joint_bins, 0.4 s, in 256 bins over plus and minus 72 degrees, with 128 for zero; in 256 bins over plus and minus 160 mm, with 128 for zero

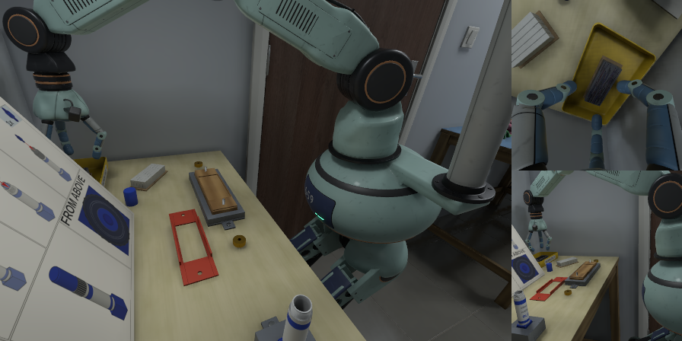R joints 13 48 60 3 62 -18, 608 -145 84, 1 0 -100, 100 6 1, 68, tips 0 -42 146, 36 21 146, -36 21 146. Torso joints 200. Base. Camera 360 469 337, -27 -85 -45, -96 27 7

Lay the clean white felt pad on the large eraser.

134 104 177 131 103 155 122 128 128 128 128 128 128 128 128 129 128 128 128 128
